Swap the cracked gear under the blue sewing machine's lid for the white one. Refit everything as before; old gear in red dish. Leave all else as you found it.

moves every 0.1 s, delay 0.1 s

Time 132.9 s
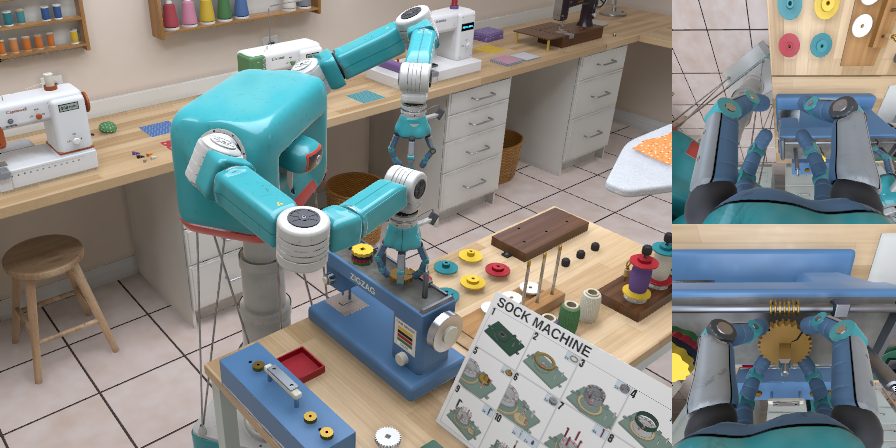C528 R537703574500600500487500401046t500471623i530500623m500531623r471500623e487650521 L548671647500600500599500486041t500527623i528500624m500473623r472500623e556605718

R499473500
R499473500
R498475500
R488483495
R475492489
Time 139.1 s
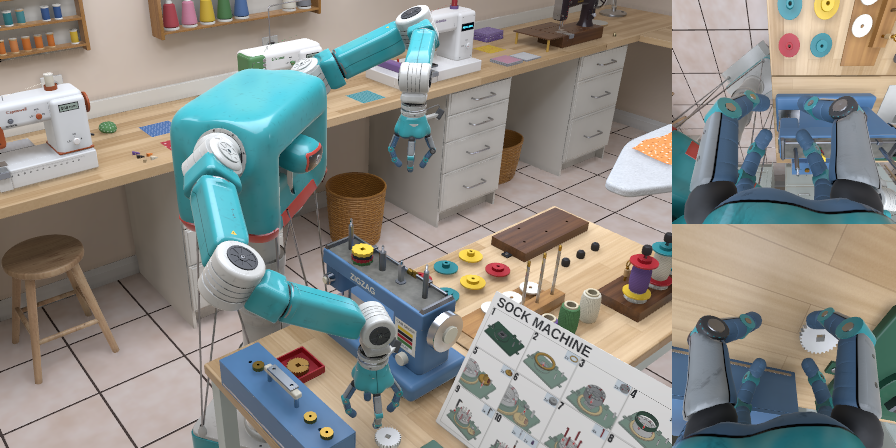C528 R521750517500600501520501402061t500463623i537500623m500537623r462500623e458661509 L548671647500600500599500486041t500527623i528500624m500473623r472500623e556605718

R509502486
hold
R499498499
hold
R499500500
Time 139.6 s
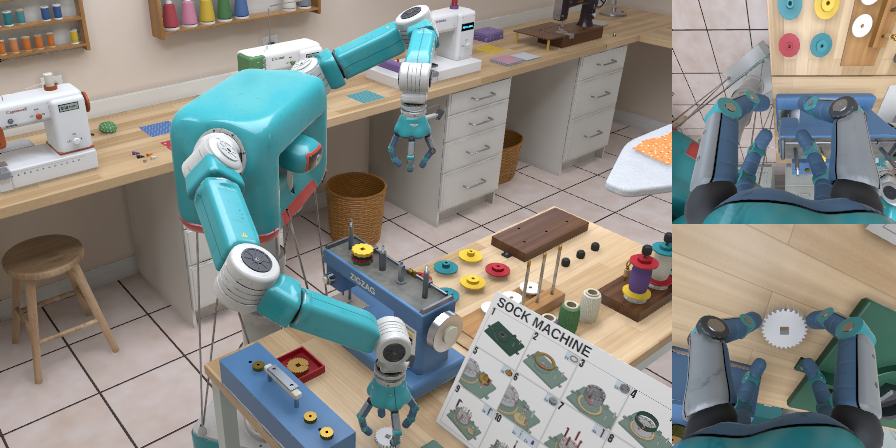C528 R527751510500600500524500403061t500463623i537500623m500537623r462500623e462664511 L548671647500600500599500486041t500527623i528500624m500473623r472500623e556605718

R500507501
R501514502
R501514502
R500511501
hold
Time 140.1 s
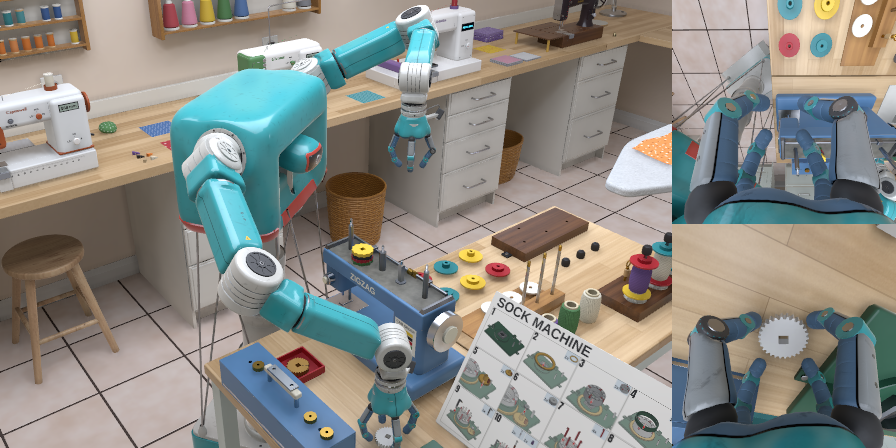C528 R527756510500600500524500403061t500463623i537500623m500537623r462500623e464667512 L548671647500600500599500486041t500527623i528500624m500473623r472500623e556605718

R498500500
hold
hold
Rt500504500i496500500m500495500r504500500
Ri495500500r505500500
Rt500504500i495500500m500495500r505500500
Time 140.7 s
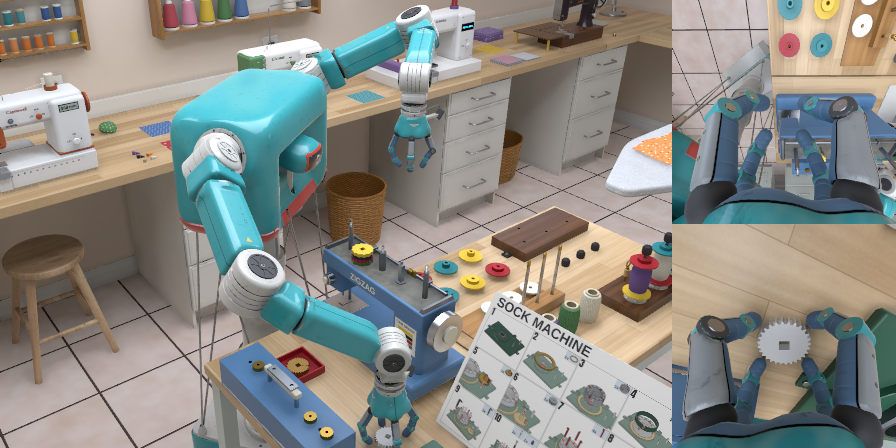C528 R527758510500600500524500403060t500463623i537500623m500537623r463500623e464668513 L548671647500600500599500486041t500527623i528500624m500473623r472500623e556605718

Rt500504500i495500500m500495500r505500500
R500499500t500504500i495500500m500495500r505500500
Rt500504500i495500500m500495500r505500500
Rt500502500i496500499m500496499r504500499
Rt500507498i488500496m500488496r511500496
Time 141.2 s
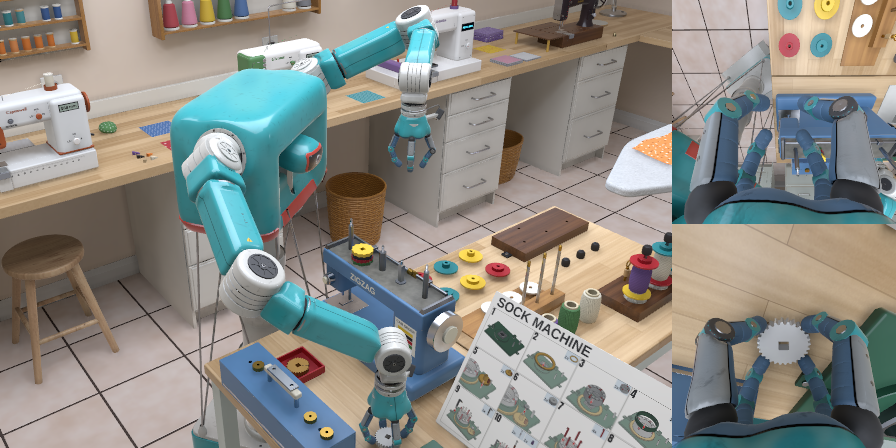C528 R527758510500600500524500403049t500469623i531500624m500531624r469500624e464668513 L548671647500600500599500486041t500527623i528500624m500473623r472500623e556605718

Rt500513496i481500493m500481493r519500493
Rt500514495i479500492m500479492r520500492
R499498501m500480492
R499495501
R499489500r519500493
R498478503500501500500
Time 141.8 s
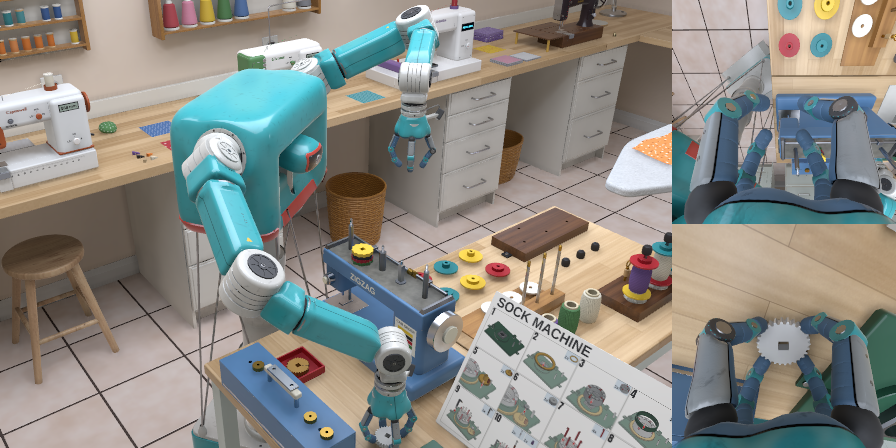C528 R527758511500600500524500403047t500469623i530500623m500529623r470500623e464667513 L548671647500600500599500486041t500527623i528500624m500473623r472500623e556605718

R496467508500502500500
R493456515500504499500
R490449523500506500500
R490447529501506500500e487467491
R492448533501507500500
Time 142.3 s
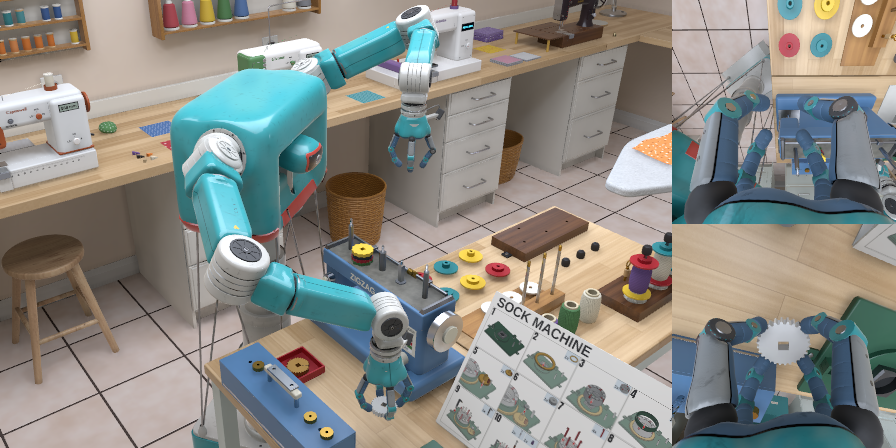C528 R525742515501600500520499402046t500469623i530500623m500529623r470500623e458656508 L548671647500600500599500486041t500527623i528500624m500473623r472500623e556605718

R495450536500507501500
R498452538500507500500
R500453539501508500500
R501455541501508501500
R504456543500507500500
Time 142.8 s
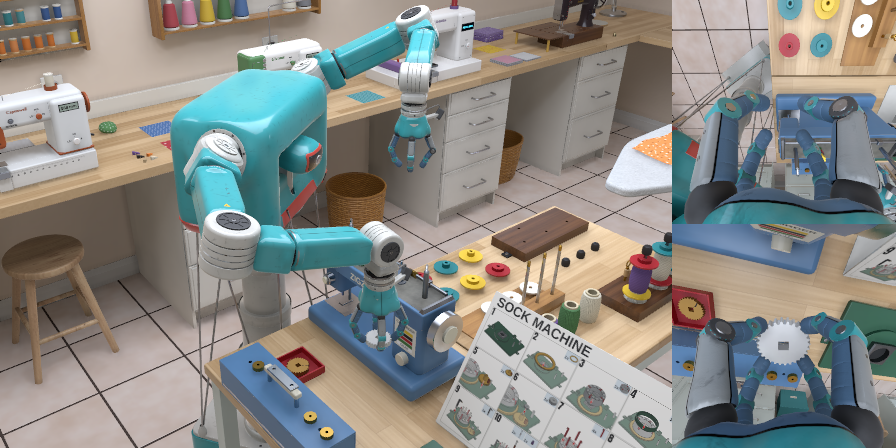C528 R523714534501600500507499400046t500469623i530500623m500529623r470500623e458643507 L548671647500600500599500486041t500527623i528500624m500473623r472500623e556605718

R506458544500507500500
R510461545501507500500
R515466546501506500500
R520478544500505500500
R522490539500505500500
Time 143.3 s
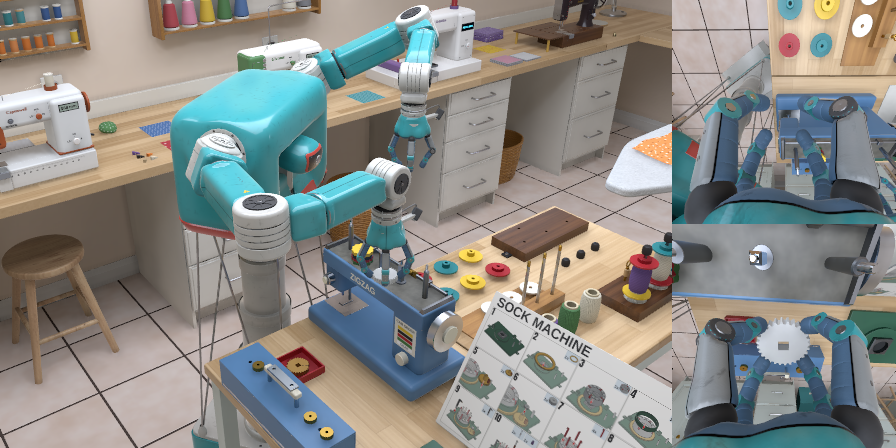C528 R528691560500600500492500400046t500469623i530500623m500529623r470500623e473638512 L548671647500600500599500486041t500527623i528500624m500473623r472500623e556605718

R518500529e529500519
R513505519500502500500
R507503510
hold
R499499500t500514495i480499492m500481493r519499493
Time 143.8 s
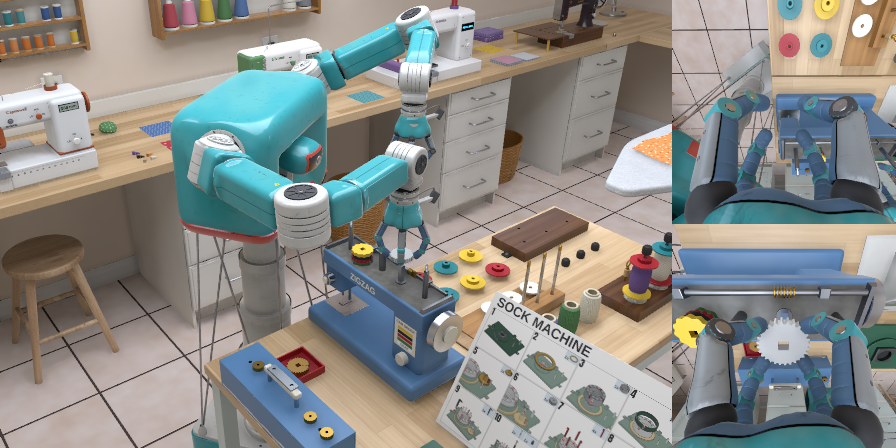C528 R537690574500600500487500401046t500469623i530500623m500529623r470500623e487638521 L548671647500600500599500486041t500527623i528500624m500473623r472500623e556606718

Ri480499492r519499493
R499500500i480499492r519499493
R499509499i480499493r519499493
R499518498i480499493r519499493
R499522499i480498493r519498493
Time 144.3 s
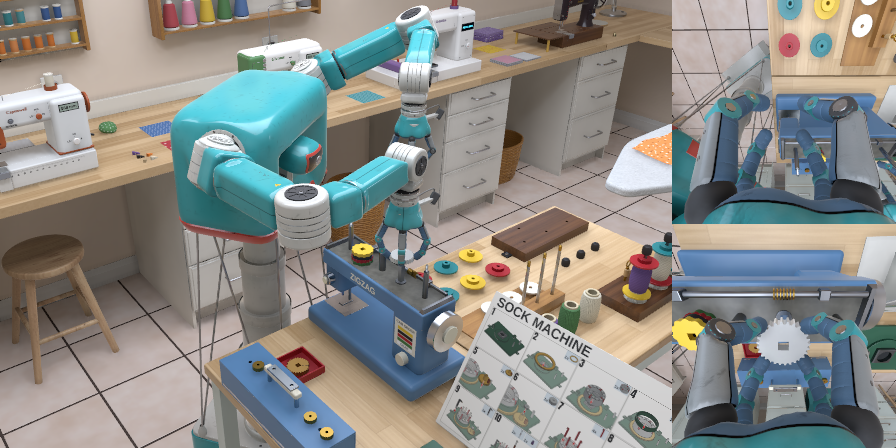C528 R537692574500600500487500401046t500469623i530500623m500529623r470500623e487639521 L548671647500600500599500486041t500527623i528500624m500473623r472500623e556606718

R499523500i480498493r519498493
R499522500i480498492r519498493
R499518500i480498492r519498493
R499510500i480498492r519498493
Ri480498492r519498493
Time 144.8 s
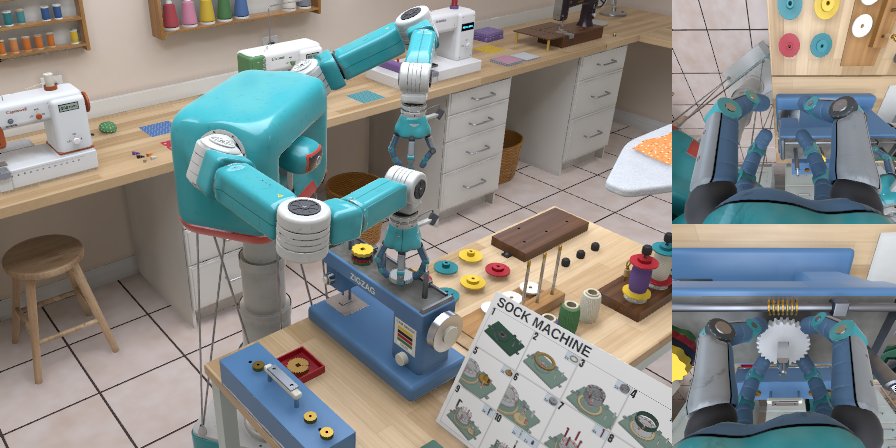C528 R537704574500600500487500401046t500469623i530500623m500529623r470500623e487646521 L548671647500600500599500486041t500527623i528500624m500473623r472500623e556606718

Ri481498493r519498493
Ri481498493r519498493
Rt500511496i485499495m500486495r514499495
Rt500504499i495499499m500495499r505499499
R499499500t500499500i501500500m500501500r499500500
R499498500t500498500i502500500m500502500r498500500
R499497500t500497500i503500500m500503500r497500500
R499491500t500496500i504500500m500504500r496500500
R498482501t500496500i504500500m500505500r496500500
R495470506
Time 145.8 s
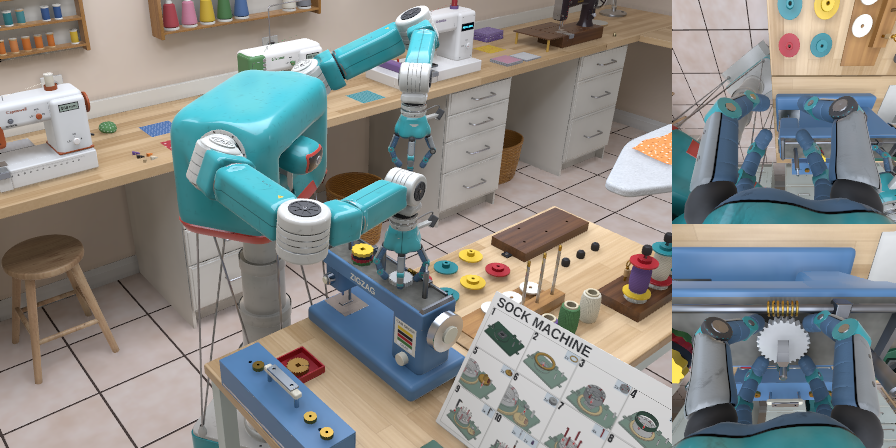C528 R537704574500600500487500401053t500466623i533500623m500532623r467500623e487645521 L548671647500600500599500486041t500527623i528500624m500473623r472500623e556606718

R491462513i502500500m500503500r498500500
R483465524
R474475534
R468491539
R465505538
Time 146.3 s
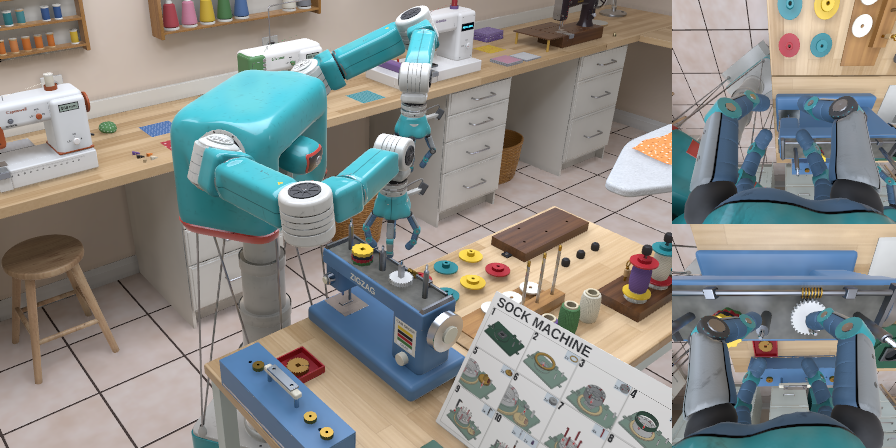C528 R530688583500600499487500401061t500463623i537500623m500537623r464500623e490637523 L548671647500600500599500486041t500527623i528500624m500473623r472500623e556606718

R469513527501500500500
R477515514
R487510505
hold
hold
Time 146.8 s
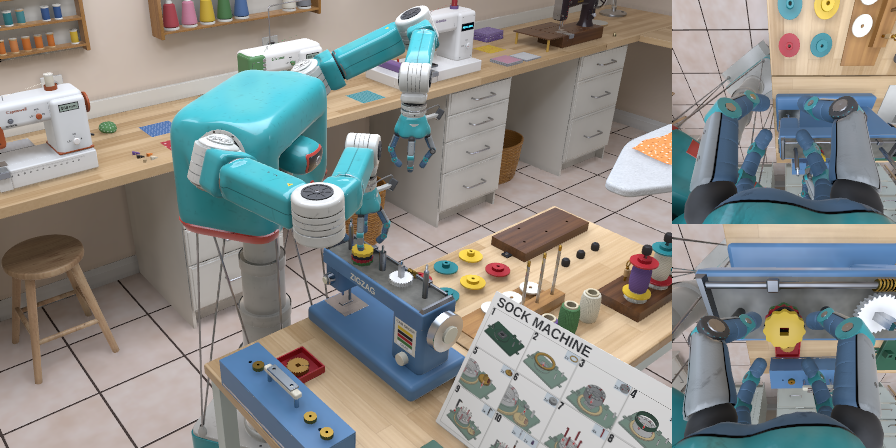C528 R516693595501600500487500401061t500463623i537500623m500537623r463500623e494641526 L548671647500600500599500486041t500527623i528500624m500473623r472500623e556606718

hold
R501513500
R502526499
R500528500500500501500
R500521500
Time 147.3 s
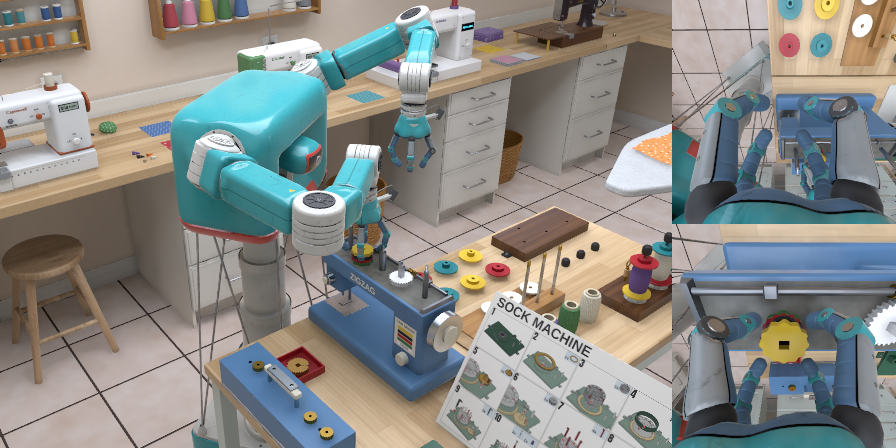C528 R517701595500600500487500401061t500463623i537500623m500537623r463500623e494645526 L548671647500600500599500486041t500527623i528500624m500473623r472500623e556606718

R499511500
R499503500
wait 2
Rt500504500i496500500m500496500r504500500
Rt500505500i495500500m500495500
Rt500505500i495500500r504500500
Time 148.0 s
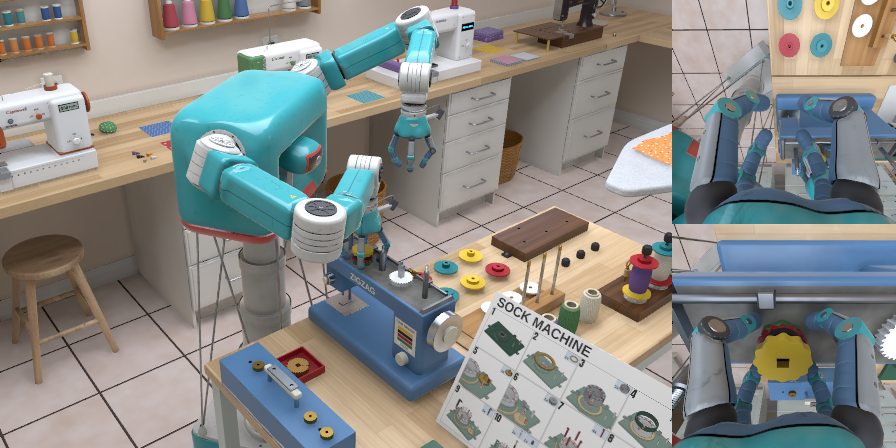C528 R517705595500600500487500401060t500463623i536500623m500537623r464500623e494649526 L548671647500600500599500486041t500527623i528500624m500473623r472500623e556606718

Rt500505500i495500500m500495500r504500500
Rt500505500i495500500m500495500r504500500
Rt500505500i495500500m500495500r504500500
Rt500499500i495500500m500495500r499500500
Rt500503499i496500499m500496499r504500499
Rt500507498i492500497m500491497r509500497
Rt500509498i491500497m500490497r512500497
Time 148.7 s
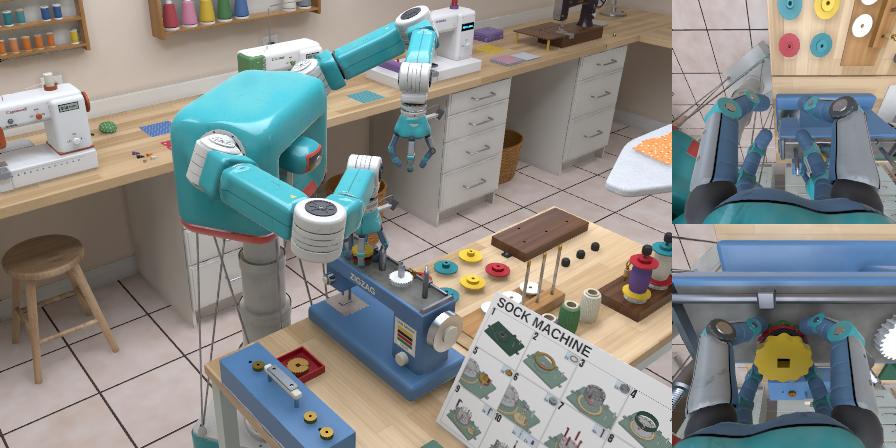C528 R517705595500600500487500401046t500470623i528500623m500529623r469500623e494649526 L548671647500600500599500486041t500527623i528500624m500473623r472500623e556606718

R499498501i491500497
R499495501
R499490501r510500497
R501480501t500507497
R503470502
R507464500
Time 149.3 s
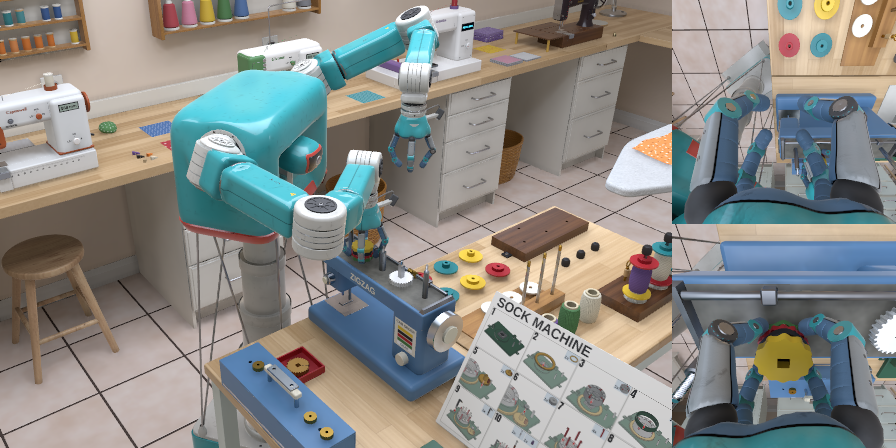C528 R517703595500600500487500401045t500471623i528500623m500529623r469500623e494646527 L548671647500600500599500486041t500527623i528500624m500473623r472500623e556606718

R510464496
R515469488e495478496
R519477479500499500500e491483493
R522487473e488494489
R523497470
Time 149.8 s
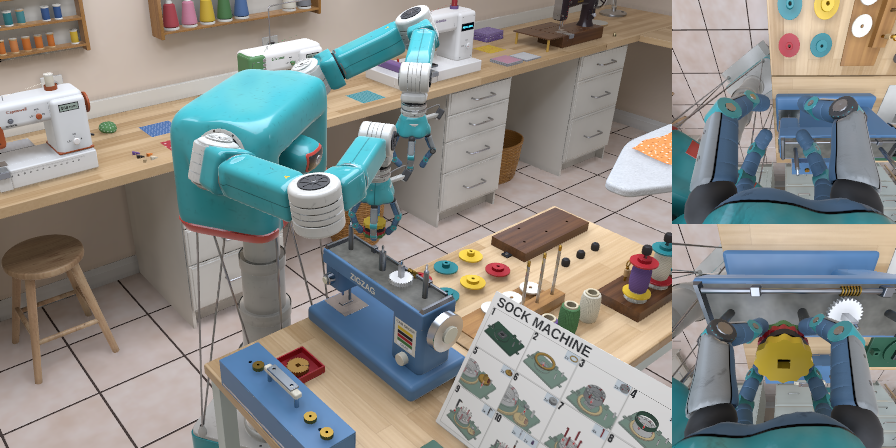C528 R523686592500600500487500401045t500471623i528500623m500529623r469500623e493635525 L548670647500600500599500486041t500527623i528500624m500473623r472500623e556605718

R522506470
R519512473
R514512479499499499500
R510511486
R505506493
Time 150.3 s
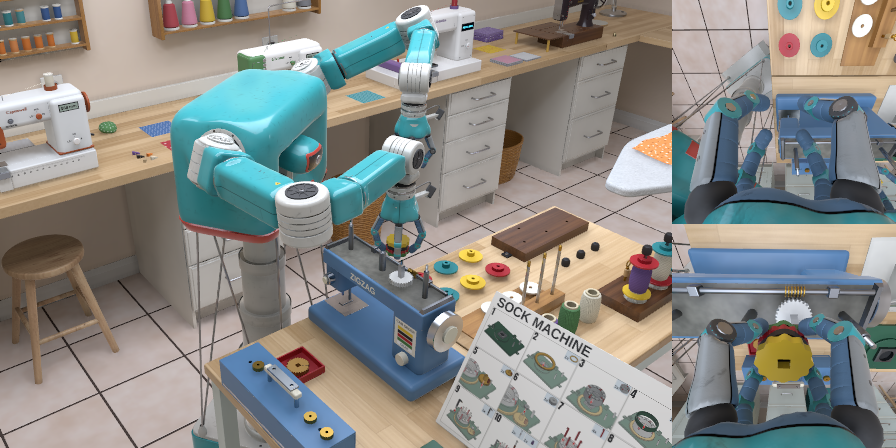C528 R535689576500600500488500401045t500471623i528500623m500529623r469500623e488638521 L548671647500600500599500486041t500527623i528500624m500473623r472500623e556605718

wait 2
Rt500507498i491499497m499491497r510499497
Ri491499497m499490497r510499497
Ri491499497m499490497r510499497
Ri491499497m499491497r510499497
R499497501i491499497m499491497r510499497
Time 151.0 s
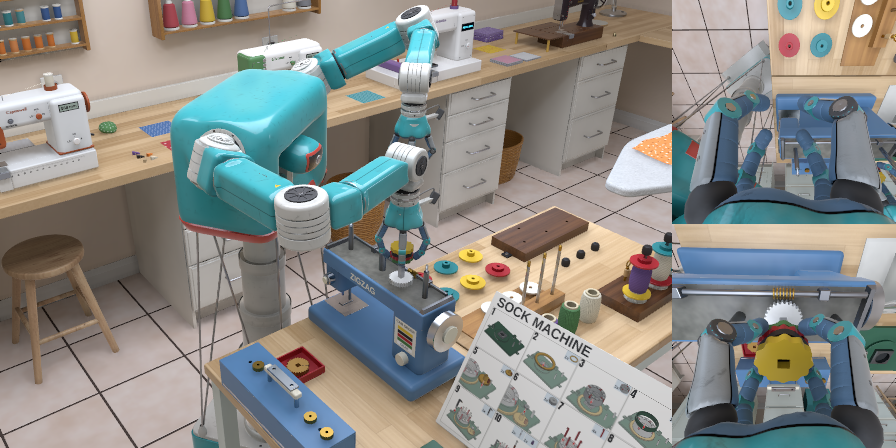C528 R537691574500600500489500401045t500471623i528500623m500529623r469500623e487639521 L548671647500600500599500486041t500527623i528500624m500473623r472500623e556605718

Ri491499497m499491497r510499497
Ri491499497m498491497r510499497
Ri491499497m498491497r510499497
Ri491499497m498491497r510499497
R499502501i491499497m498491497r510499497
R500508501500499500500i491499497m498491497r510499497
R500512500500498500500i492499497m498491497r510499497
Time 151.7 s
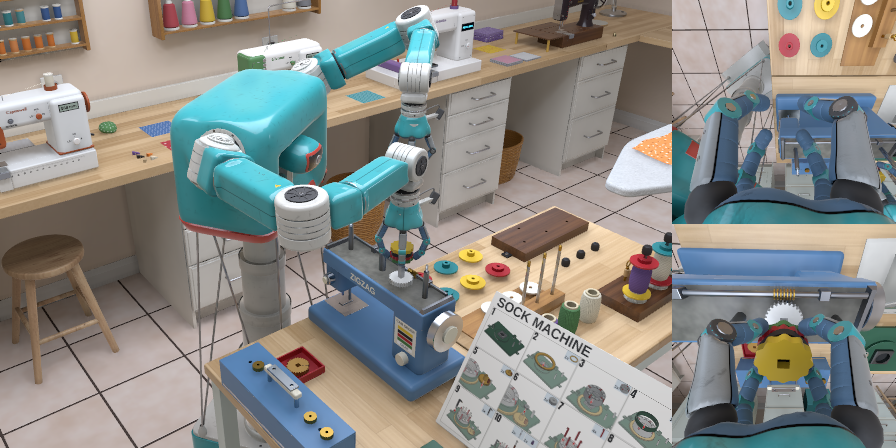C528 R537691574500600500489500401045t500471623i528500623m500529623r469500623e487639521 L548671647500600500599500486041t500527623i528500624m500473623r472500623e556605718

R500513500i492499497m498491497r510499497
R499513501i492499497m498491497r510499497
R499513501i492499497m498491497r510499497
R499512500i492499498m498491497r511499497
R499512500i492499498m498491497r511499497
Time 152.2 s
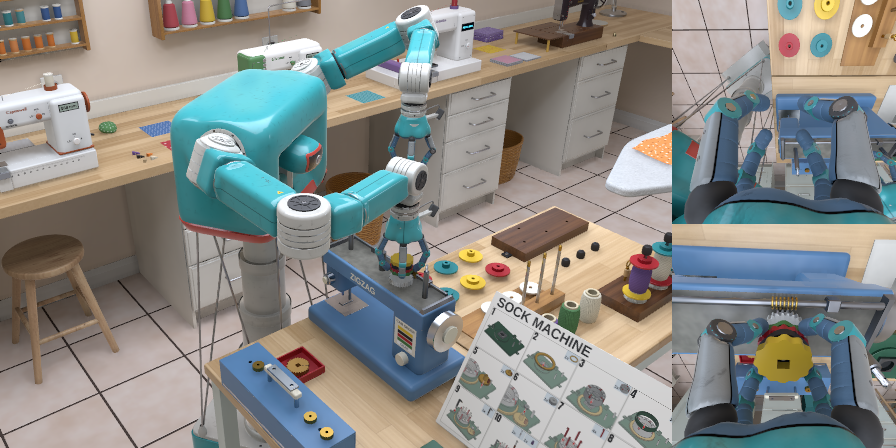C528 R537699574500600500490500400045t500471623i528500623m500529623r469500623e488643521 L548671647500600500599500486041t500527623i528500624m500473623r472500623e556605718

R499509500i492499498m498491497r511499497
Ri491499497m498491497r511499497
Ri492499497m498491497r511499497
Ri492499498m498491498r511499497
Ri492499498m498491498r510499497
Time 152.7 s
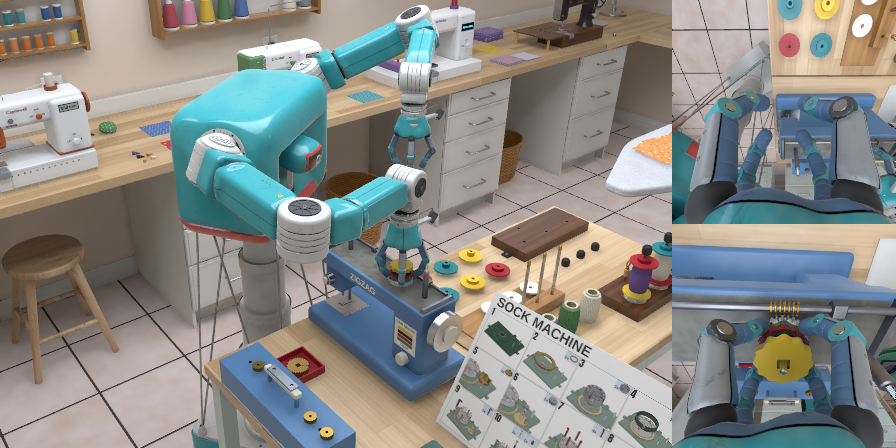C528 R537703574500600500490500400045t500471623i528500623m500529623r470500623e487645521 L548671647500600500599500486041t500527623i528500624m500473623r472500623e556605718

Rt500504499i496499499m499495499r505499499
Rt500499500i499500500m500499500r500500501
R499498501t500498500i501500500m500501500r498500500
Rt500497500i503500500m500503500r497500500
R499494501t500497500i504500500m500504500r497500500
R499486500t500494500i507500500m500507500r494500500
R499479500i507500500
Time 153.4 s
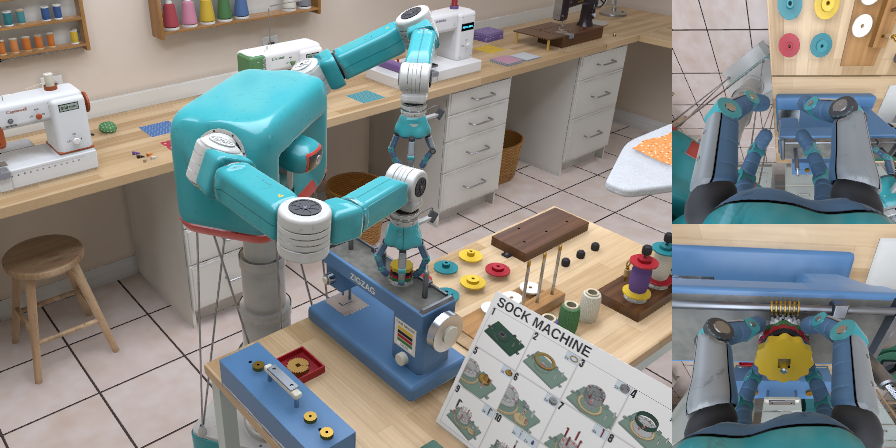C528 R537702574500600500490500400050t500468623i530500623m500531623r467500623e488645521 L548671647500600500599500486041t500527623i528500624m500473623r472500623e556605718

R499477500t500496500
R494478495500496500500
R485480487500489500500
R473485477500483500500
R464490468500480501500
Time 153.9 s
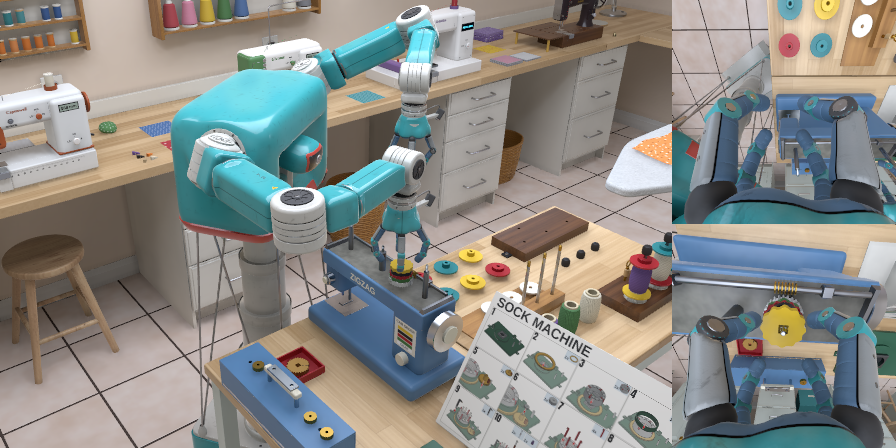C528 R534691571500600500498500400062t500462623i538500623m500538623r462500623e484639518 L548671647500600500599500486041t500527623i528500624m500473623r472500623e556605718

R460501465500478501500
R460516467500475500500
R460527468500472500500
R460533468500470500500
R460534469499467500500
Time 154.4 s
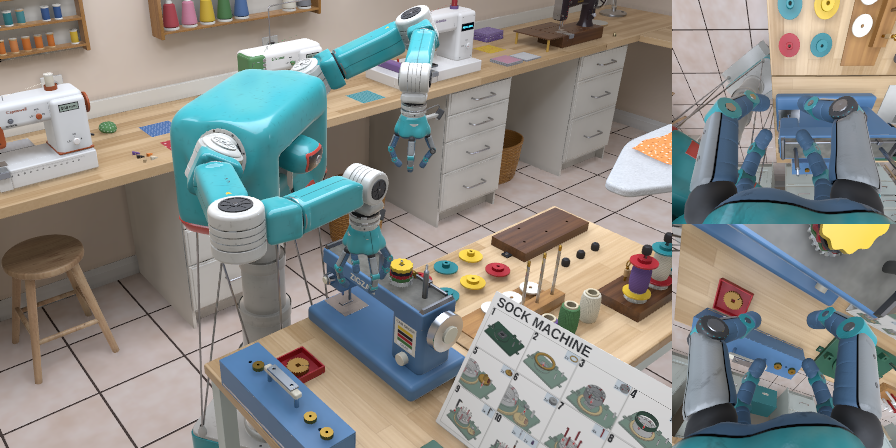C528 R514696554500600500542500409062t500462623i538500623m500538623r462500623e458637507 L548671647500600500599500486041t500527623i528500624m500473623r472500623e556605718

R459533468499464500500
R458532468500464501500
R457532469500466501500
R456531472499469500500
R455528476499471500500
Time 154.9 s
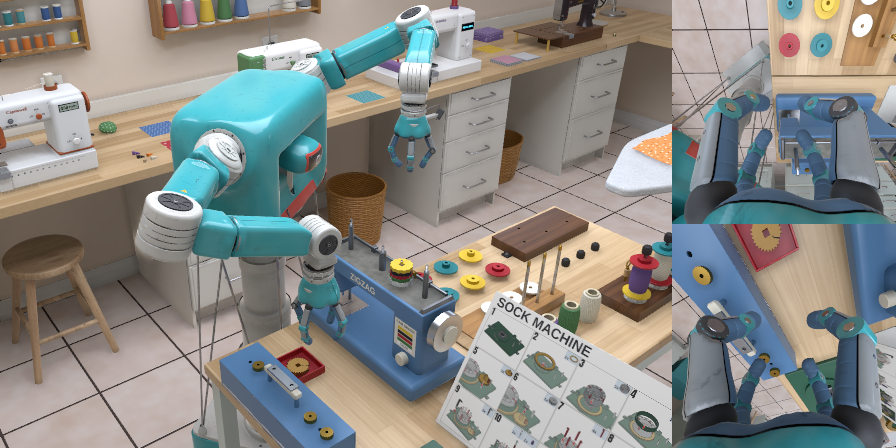C528 R491715537500600501588501452062t500462623i538500623m500538623r462500623e431633505 L548671647500600500599500486041t500527623i528500624m500473623r472500623e556605718

R460523482500476500500
R470517488500484500500
R482509494500491500500
R492503498
hold
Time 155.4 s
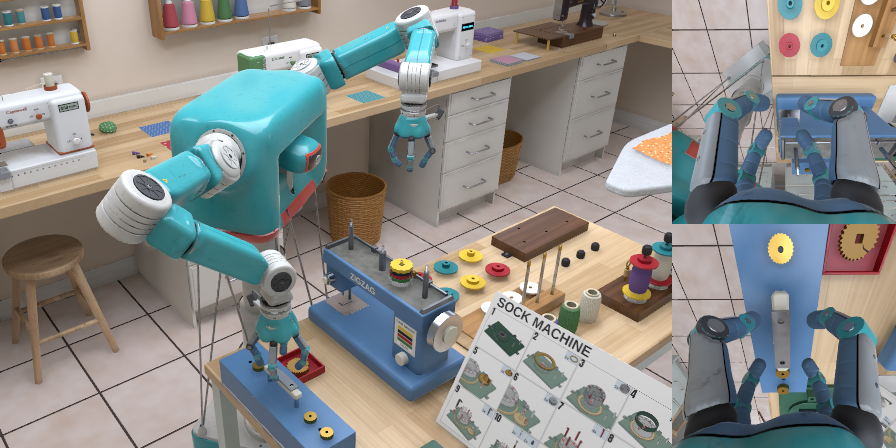C528 R472726528500600500599500487062t500462623i538500623m500538623r462500623e419627509 L548671647500600500599500486041t500527623i528500624m500473623r472500623e556605718

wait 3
R501499500
hold
hold
R500499500
hold
hold
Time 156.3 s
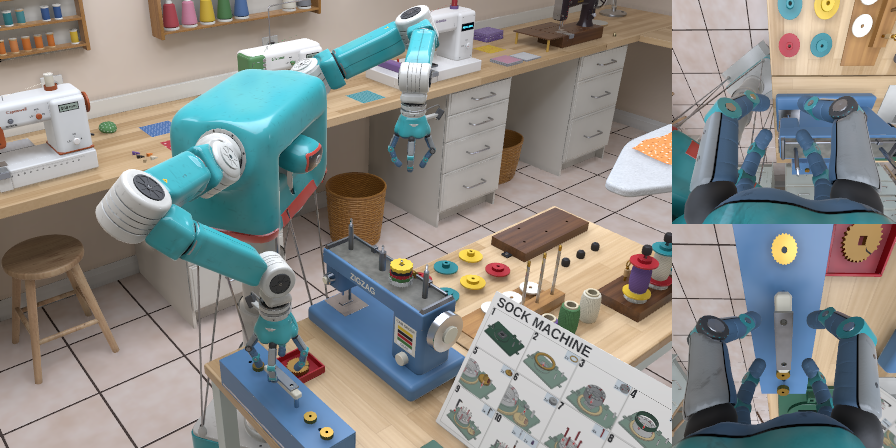C528 R472727528500600501599500488062t500462623i538500623m500538623r462500623e419627509 L548671647500600500599500486041t500527623i528500624m500473623r472500623e556605718

R499505500t500505500i495500500m500495500r505500500
R499512500499500500500
R499512500t500505500i495500500m500495500r505500500
R499509500t500504500i495500500m500495500r505500500
Rt500503499i495500499m500495499r505500499
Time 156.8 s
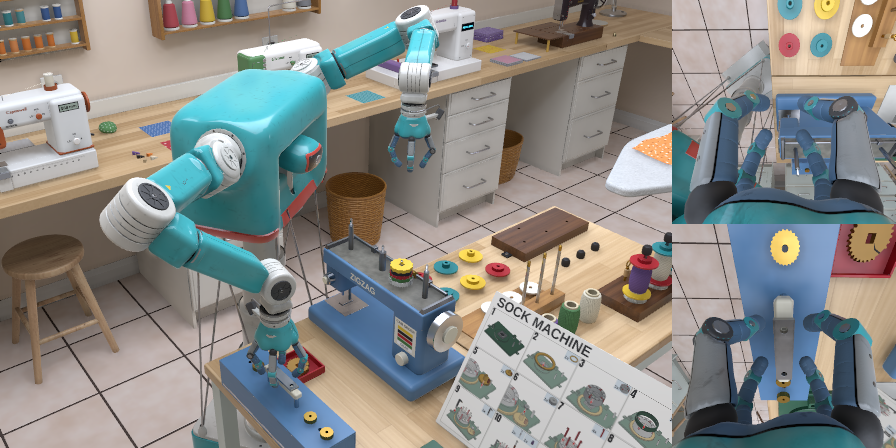C528 R472731528500600500599500488053t500467623i534500623m500534623r466500623e421630508 L548671647500600500599500486041t500527623i528500624m500473623r472500623e556605718

Rt500502500i498500500m500498500r503500500
Rt500503499i496500499m500496499r505500499
Rt500499500i501500500m500501500r500500501
Rt500503500i497500500m500497500r503500500
Rt500503501i497500501m500497501r504500501
Rr505500500
Rt500504500i496500500m500496500r505500500
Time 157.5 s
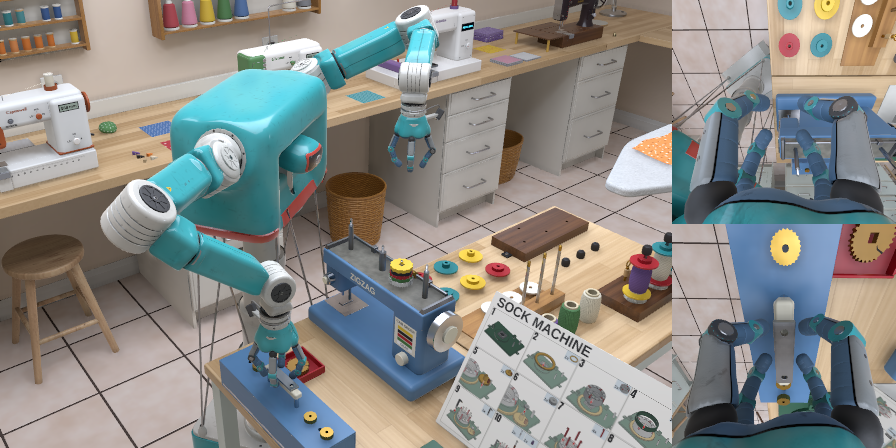C528 R472732528500600500599500488041t500473623i528500623m500527623r473500623e421631507 L548671647500600500599500486041t500527623i528500624m500473623r472500623e556605718

Rt500505500i495500500m500495500r506500500
Rt500505500i495500500m500495500r506500500
Rt500505500i495500500m500495500r506500500
Rt500505500i495500500m500497500r501500500
Rt500502499i496500498m500496498r505500498
Rt500506497i490500496m500489496r511500495
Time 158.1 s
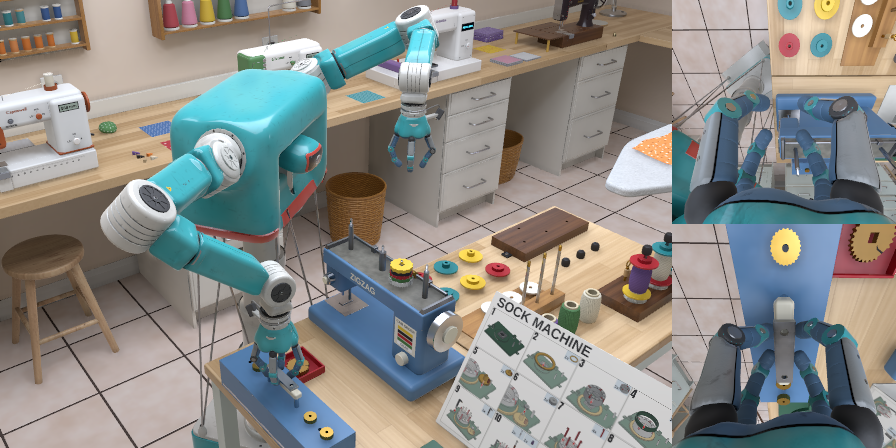C528 R472732528500600500599500488030t500479624i522500624m500523624r479500624e421631507 L548671647500600500599500486041t500527623i528500624m500473623r472500623e556605718

Rt500510495i485500493m500484493r517500492
Rt500511495i484500492m500483492r518500491
hold
R500496501i485500493
R500494501
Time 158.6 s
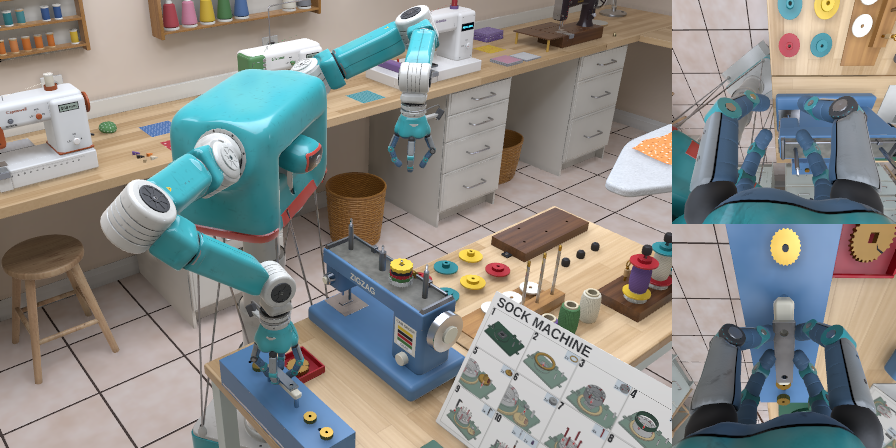C528 R472732528500600500599500488027t500480622i520500622m500520623r481500623e421631507 L548671647500600500599500486041t500527623i528500624m500473623r472500623e556605718

R500495500
hold
hold
R499496500
R501493501
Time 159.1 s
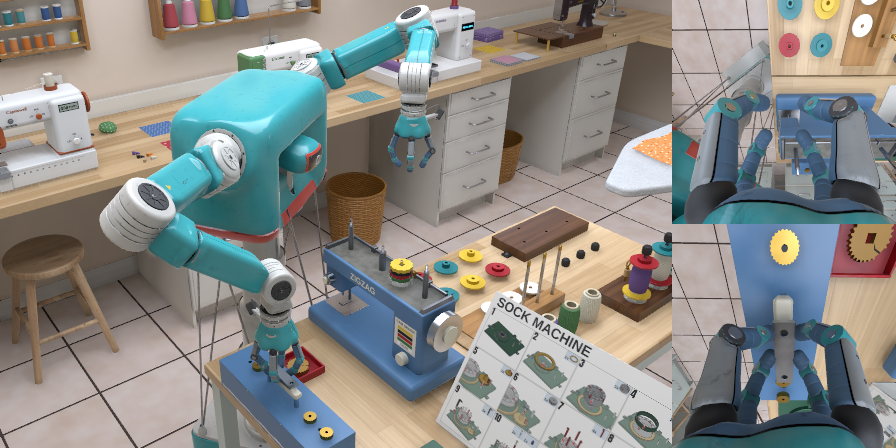C528 R472731528500600500599500488027t500480622i520500622m500520623r481500623e421630508 L548671647500600500599500486041t500527623i528500624m500473623r472500623e556605718

R509488505
R519483509
R530478514
R537473518e524508494
R539471522
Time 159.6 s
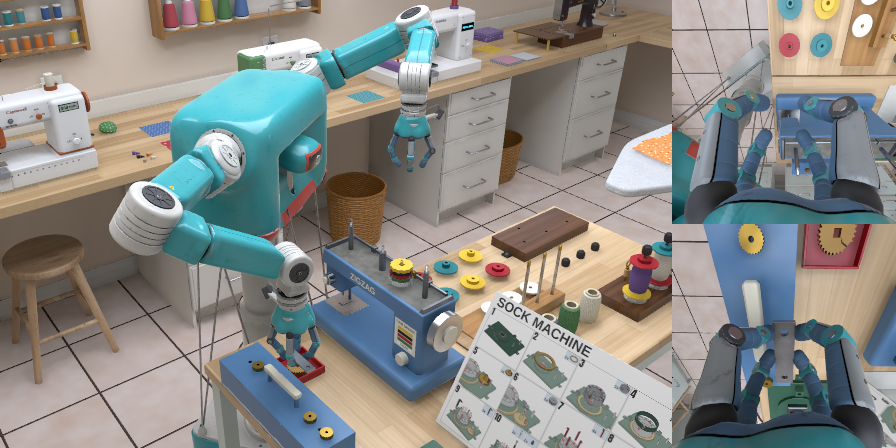C528 R483722532500600500599500488027t500480622i520500622m500520623r481500623e424631507 L548670647500600500599500486041t500527623i528500624m500473623r472500623e556605718

R539471526
R536471530501501500500
R533470533
R530469534
R529469535
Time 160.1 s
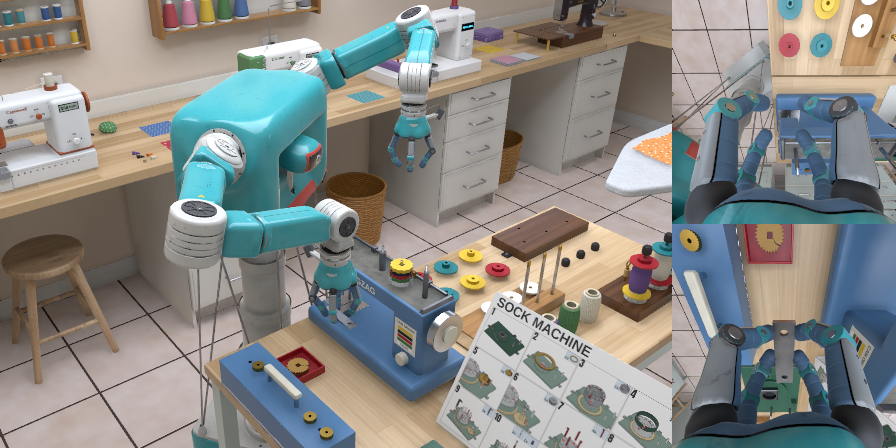C528 R503707548499600500599501487027t500480622i520500622m500520623r481500623e444637505 L548671647500600500599500486041t500527623i528500624m500473623r472500623e556605718

R529470536e548500510 Le500501500
R528470537
R528471538500501500500
R528474539
R527482539
